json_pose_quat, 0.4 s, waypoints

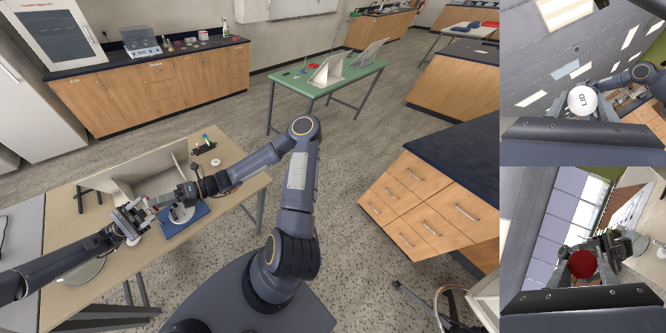R 407 31 287, 18 98 11, 44 2 -90, 55. L 409 49 287, -30 -74 60, -80 -14 -58, 55. Base. Head -37 49. Camera 36 -48 742, 52 -40 -75, -61 -80 0
{"right": {"position": [0.407, 0.031, 0.287], "rotation": [0.707, -0.663, -0.089, -0.231], "gripper": 0.055}, "left": {"position": [0.409, 0.049, 0.287], "rotation": [0.487, 0.083, -0.441, 0.749], "gripper": 0.055}, "base": [0.000, 0.000, 0.000], "head": [-0.652, 0.848]}

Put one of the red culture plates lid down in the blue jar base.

{"right": {"gripper": 0.045}, "left": {"gripper": 0.075}, "head": [-0.650, 0.848]}
